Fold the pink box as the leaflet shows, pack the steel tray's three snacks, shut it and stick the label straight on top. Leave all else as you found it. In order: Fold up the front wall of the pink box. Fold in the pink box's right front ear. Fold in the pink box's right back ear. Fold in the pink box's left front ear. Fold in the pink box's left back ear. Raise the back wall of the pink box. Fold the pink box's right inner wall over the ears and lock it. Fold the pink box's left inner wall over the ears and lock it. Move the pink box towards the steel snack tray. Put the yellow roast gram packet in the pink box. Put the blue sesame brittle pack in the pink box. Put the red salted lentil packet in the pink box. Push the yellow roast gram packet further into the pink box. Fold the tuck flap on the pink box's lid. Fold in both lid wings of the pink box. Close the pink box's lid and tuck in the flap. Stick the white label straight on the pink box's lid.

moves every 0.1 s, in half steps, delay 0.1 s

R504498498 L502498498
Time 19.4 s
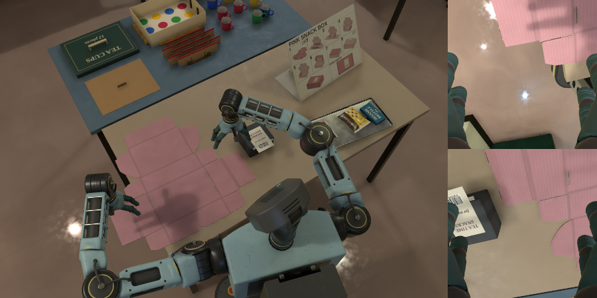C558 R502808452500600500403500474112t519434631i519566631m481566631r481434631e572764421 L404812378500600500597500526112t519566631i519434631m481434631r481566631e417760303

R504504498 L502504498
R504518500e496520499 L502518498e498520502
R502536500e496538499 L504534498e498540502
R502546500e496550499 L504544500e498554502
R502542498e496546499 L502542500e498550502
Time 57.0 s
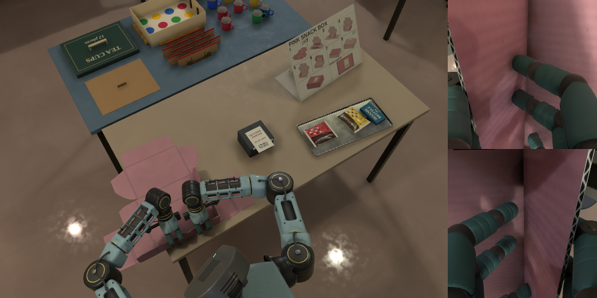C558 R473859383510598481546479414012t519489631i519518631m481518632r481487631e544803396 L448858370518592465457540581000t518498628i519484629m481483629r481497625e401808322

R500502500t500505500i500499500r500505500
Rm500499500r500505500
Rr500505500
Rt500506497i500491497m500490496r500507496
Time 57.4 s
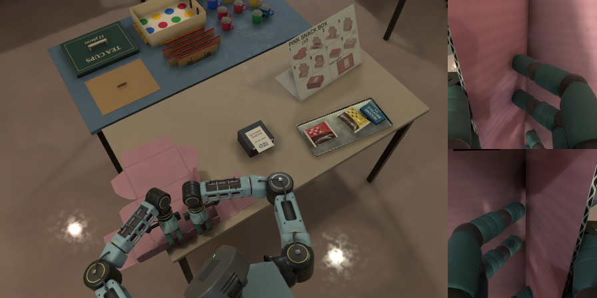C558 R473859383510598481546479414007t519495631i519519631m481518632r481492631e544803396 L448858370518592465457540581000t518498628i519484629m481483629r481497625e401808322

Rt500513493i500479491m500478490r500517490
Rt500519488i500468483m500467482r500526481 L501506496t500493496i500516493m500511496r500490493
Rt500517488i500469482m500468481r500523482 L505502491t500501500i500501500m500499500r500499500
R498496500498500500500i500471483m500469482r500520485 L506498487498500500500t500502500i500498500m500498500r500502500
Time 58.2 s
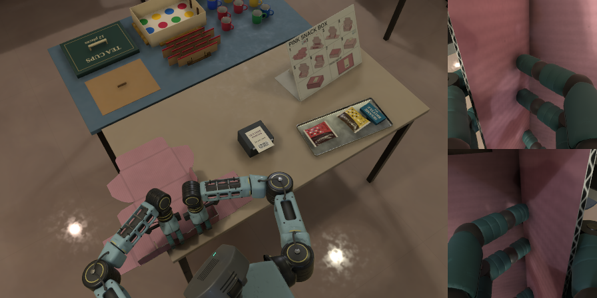C558 R473860384510598481546479414000t518500628i519513629m481514630r481502626e544803396 L449857368518592464456540580010t519505629i519479629m481479629r481504627e400807322

R502498500 L481404478500498500500t500510501i500499501m500500501r500519502
R506496501496502499500 L481398474500492496500i500506501m500505501r500506502
R514498502 L486406469497482492500t500501501i500507500r500499501
R527498507498504498500 L495428460494468487500
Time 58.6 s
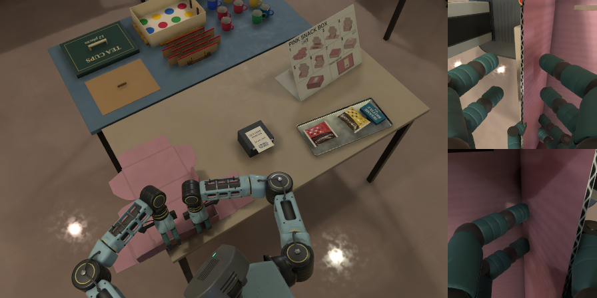C558 R473859384510597480546478414000t518500628i519513630m481514630r481501627e544803396 L446843365519592465455540580035t519523630i519472631m481474631r481527631e395798320

R539498509498506498500 L505452455492454481500r500497500
R544498513e541492503 L502476449491442477500
R537498510498506500500 L494498448491432473500
R527500507 L479516446490428471500
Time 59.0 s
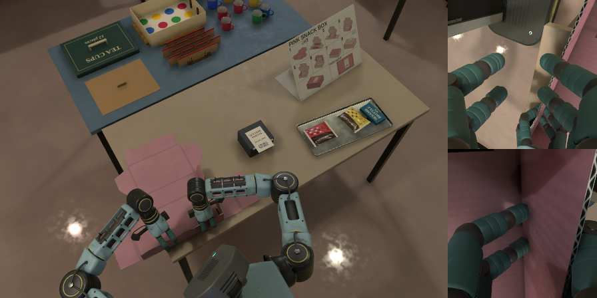C558 R478859386510597479543477413000t518500628i519513630m481514630r481501627e549803396 L446833358535588469442546567031t519523631i519476631m481477631r481524631e388797311

R514504502 L465530446490424469500
R506508501500502498500 L457540447490422469500
R502514498 L453544449490420469500
R502514498 L456548455490420469500
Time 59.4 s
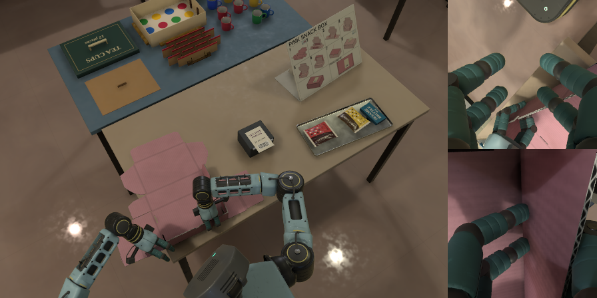C558 R481859387509597479542477412000t518500628i519513630m481514630r481501627e553802396 L442837350560579485429561535031t519523631i519477631m481477631r481523631e380801288

L460554467490420469500
L464558484490424469500
L464562504490428471500
L465554528491438477500
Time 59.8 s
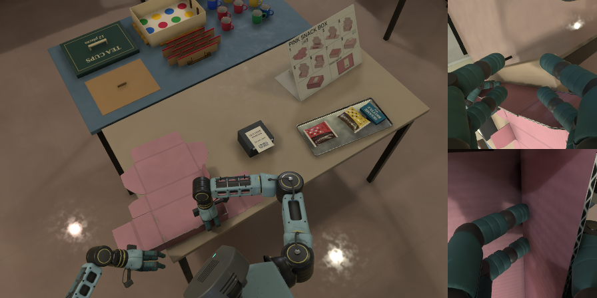C558 R481860387510597479542477412000t518500628i519513629m481513630r481501627e552803396 L435845344574566513434575498030t519523631i519477631m481477631r481523631e379799263

L464542551494452483500
L466526571497470490500
L472512588e496536563
L488504598e496536583
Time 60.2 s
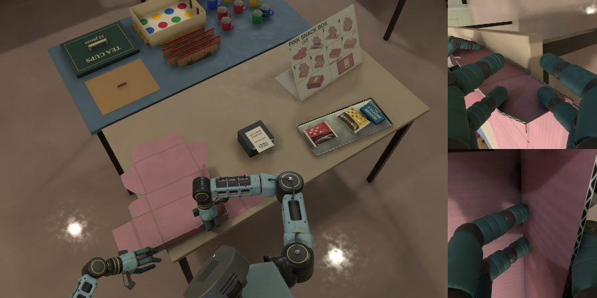C558 R481860387510597479542477412000t518500628i519513629m481513630r481501627e552803396 L429853352574558533447582476030t519523631i519477631m481477631r481523631e380800260

L512500597500498500500
Ri500471483r500521486 L539498588
L561498571
L573498550
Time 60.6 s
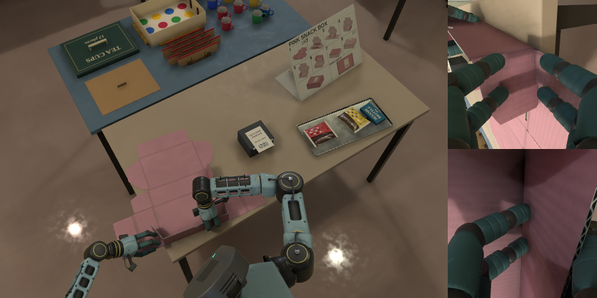C558 R481860387510597479541477412000t519501628i519514630m481512630r481500627e552803396 L429854368574557535448582475030t519523631i519477631m481478631r481523631e380806274

R500508496r500522484 L578500529
L568502514i500484507
L541500505i500483506
Li500488504
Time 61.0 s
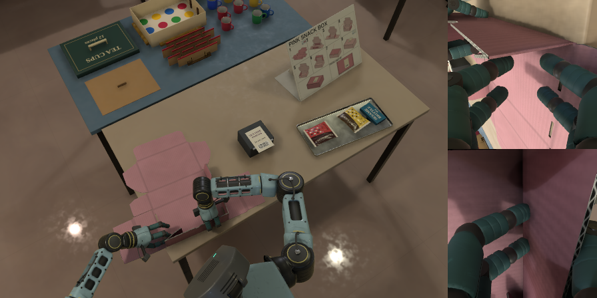C558 R482860387510597479542477412000t519501628i519514630m481513630r481501626e553803396 L440854374574557535448582475025t519523631i519482629m481477631r481523631e381810282

Li500491502
L502500498
hold
Rr500520486 L496500499t500502500i500494500m500498500r500502500
L462500499
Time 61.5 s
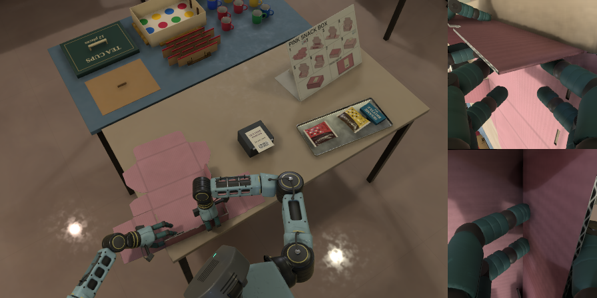C558 R482860387510597479542477412000t519501628i519514630m481513630r481501626e552803396 L442854374574557535448582475034t519523631i519473632m481477631r481523631e381810282

L423498497500502500500i500496499m500498500
L395488495e492482487
L389476495i500501499
L394456507i500505499
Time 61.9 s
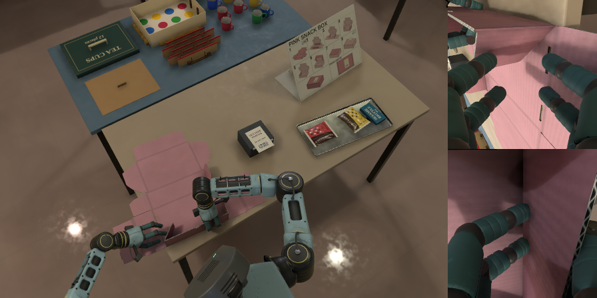C558 R481860387510597479542477412000t519501628i519514630m481513630r481501626e552803396 L430853374574557535448582475040t519525631i519469632m481475631r481525631e381809280

L404442520500500502500
L408442537499500504500i500505500
L408454552i500503500
L405474564497500506500
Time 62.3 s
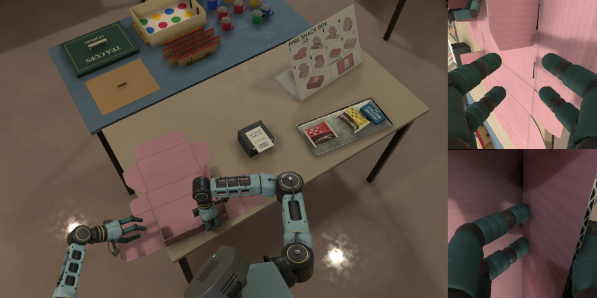C558 R481860387510597479542477412000t519501628i519514630m481513630r481501626e552803396 L413844378574558534447581475035t519525631i519474631m481475631r481525631e380805282

L404494572495500509500
L411512577496500513500
R502506500498500500500 L425526578496500513500
R504502500497500504500 L454542570496498513500
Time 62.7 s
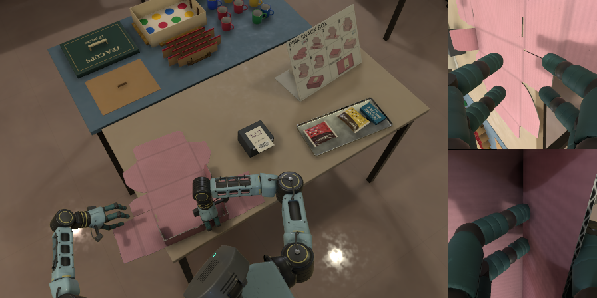C558 R481860387510597479542477412000t519501628i519514630m481513630r481501626e552803396 L396843390572562533444579474034t519525631i519475631m481475631r481525631e383805298

R504496500495500507500 L485556562495498511500
R506490499495500511500 L520562552
R506484501494500513500 L541560541497498508500
R506480501494500513500 L539540525
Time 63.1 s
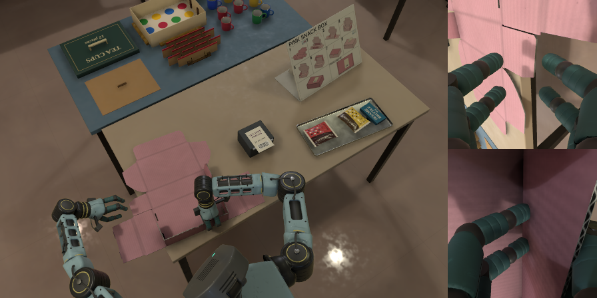C558 R482859387506597477543477413000t519501628i519514630m481513630r481500627e554803396 L393852400569566531441576472034t519525631i519475631m481475631r481525631e394804316

R506480499494500513500
L508506501
hold
hold
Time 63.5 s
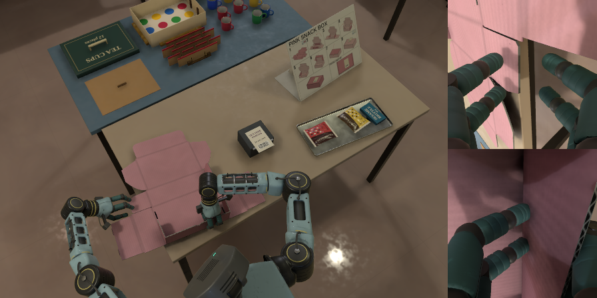C558 R482856387501597475544477413000t519501628i519514630m481513630r481500627e558802396 L397856402567567531439574471034t519525631i519475631m481475631r481525631e396806319

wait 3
L504496498
L506496497
hold
hold
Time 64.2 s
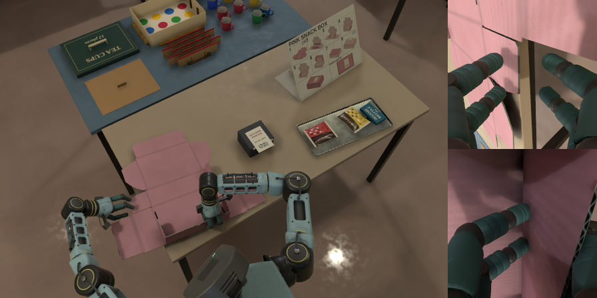C558 R482856387501597475544477413000t519501628i519514630m481513630r481500627e558802396 L397856403567567531439574471034t519525631i519475631m481475631r481525631e396806318

hold
L525498507
L546496516e501498506
L561490525499500504500
R502500498 L566478526495500511500
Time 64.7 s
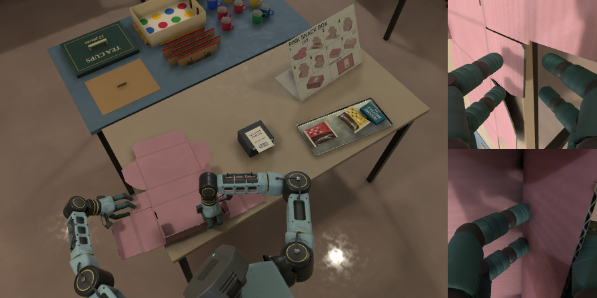C558 R482856387501597475544477413000t519501628i519514630m481513630r481500627e558802396 L400856404567567531439574471034t519525631i519475631m481475631r481525631e396806318

R500508496500500496500 L566464528491500523500
R498516496503500490500 L568454528484500534500
R498524496506500485500 L574454531481500543500
R498524496506500485500 L581462534478500547500
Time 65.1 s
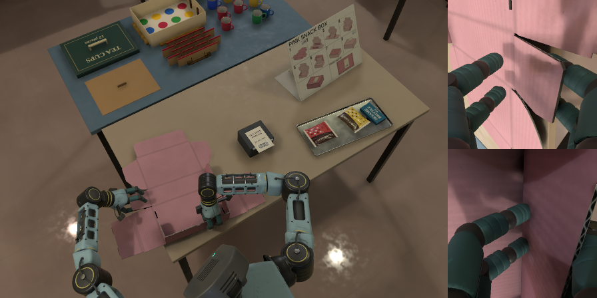C558 R482858387503597476544477413000t519501628i519514630m481513630r481500627e557803396 L411852409559576527431565468035t519526631i519475631m481475631r481526631e396802319

R498518496505500489500 L585480538478500549500r500499500
L585498540478500547500t500498500
L581522536481500543500t500498499
L575540533482500536500t500497499
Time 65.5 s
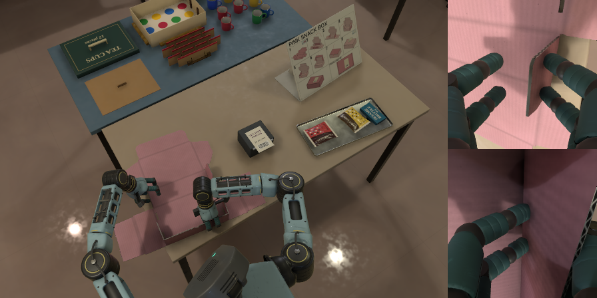C558 R482860387509597479542477412000t519501628i519514630m481513630r481500627e553803396 L424848415536592516417539461035t519526631i519475631m481475631r481526631e405794329

L559548525487500528500
L547550518490500519500
L528538511496500513500
L515524504
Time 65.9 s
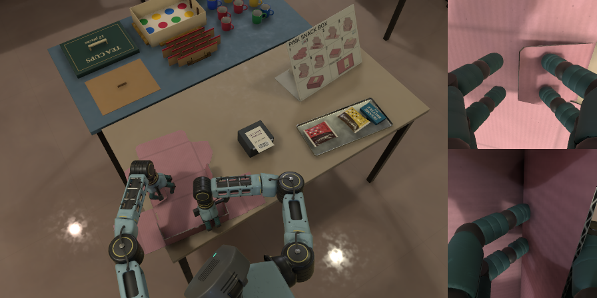C558 R482860387509597479542477412000t519501628i519514630m481513630r481500627e553803396 L435855420518598508411520458033t519524631i519475631m481475631r481525631e423794339

L498500496t500501501
L485480490
L468462482
L455454475t500501500e437472478
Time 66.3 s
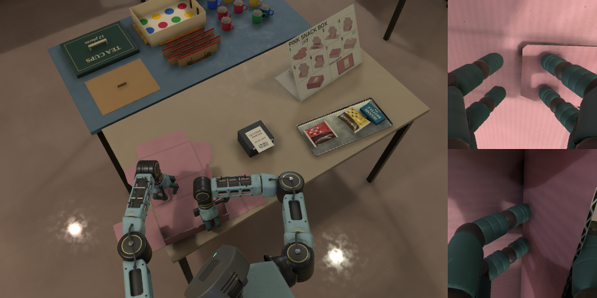C558 R482860387509597479542477412000t519501628i519514630m481513630r481500627e553803396 L436857420515599507411517458033t519524631i519475631m481475631r481525631e426795340

L444460467
L435468462
L430478458
L431484460
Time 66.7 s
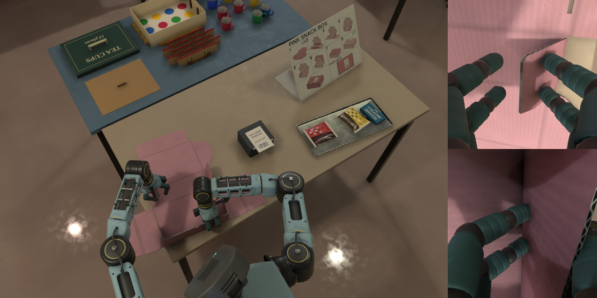C558 R482860387509597479542477412000t519501628i519514630m481513630r481500627e553803396 L427850416515599507411517458034t519525631i519475631m481475631r481525631e414791335

L450490470
hold
hold
hold
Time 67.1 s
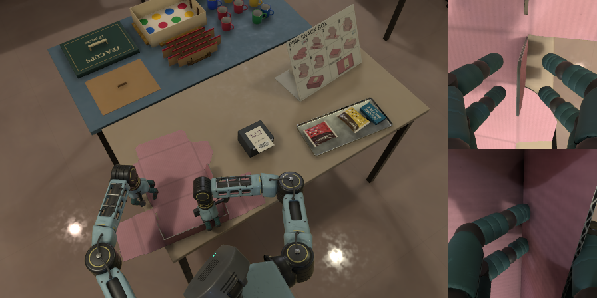C558 R482860387509597479542477412000t519501628i519514630m481513630r481500627e553803396 L418848411516598507411517458034t519525631i519475631m481475631r481525631e405790330

hold
hold
hold
L498502500
hold
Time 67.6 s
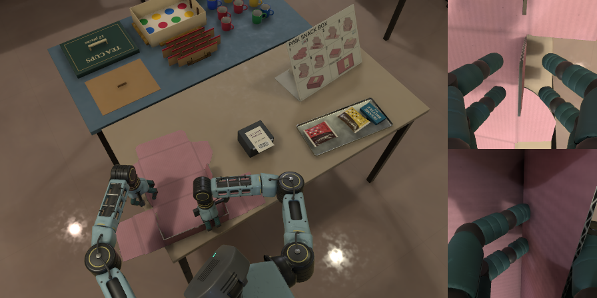C558 R482860387509597479542477412000t519501628i519514630m481513630r481500627e553803396 L418848411516599507411517458034t519525631i519475631m481475631r481525631e406790330

hold
hold
hold
Lm500505502r500495502
Lm500513497r500487497
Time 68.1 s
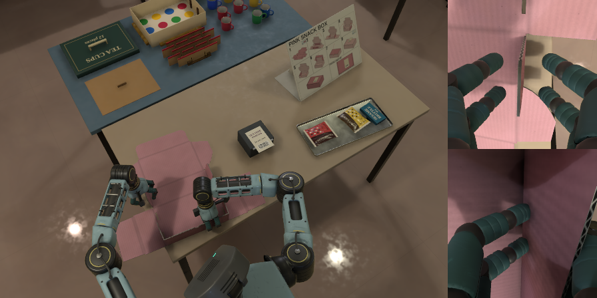C558 R482860387509597479542477412000t519501628i519514630m481513630r481500627e553803396 L417848411516599507411517458034t519525631i519475631m481475631r481525631e406790330

hold
Lm500513496r500487496
Lm500512495r500488495
Lm500512495r500488495
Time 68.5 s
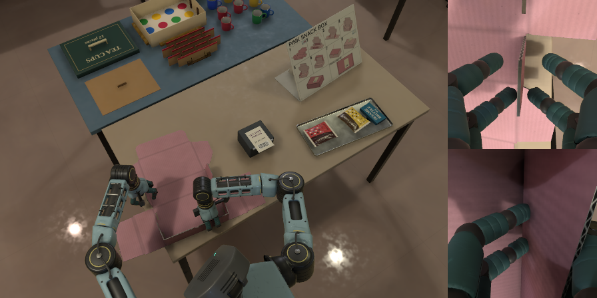C558 R482860387509597479542477412000t519501628i519514630m481513630r481500627e553803396 L417848411516599507411517458034t519525631i519475631m481489629r481511629e406790330

Lm500512494r500488494
Lm500512494r500488494
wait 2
L504496498
R502510498 L508496497
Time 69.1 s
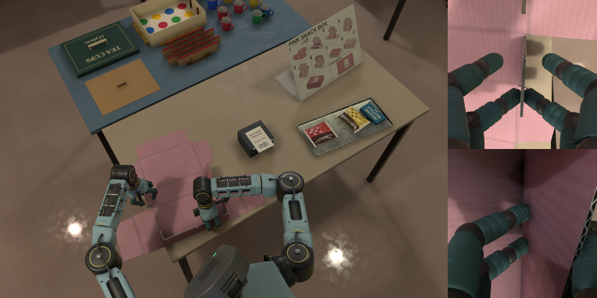C558 R482860387509597479542477412000t519501628i519514630m481513630r481500627e553803396 L417848411516599507411517458034t519525631i519475631m481493627r481507627e406790330

Rt501516490i499471484m499470482r499521486 L510496497
L512494497
L513494494
R502512498 L515492490
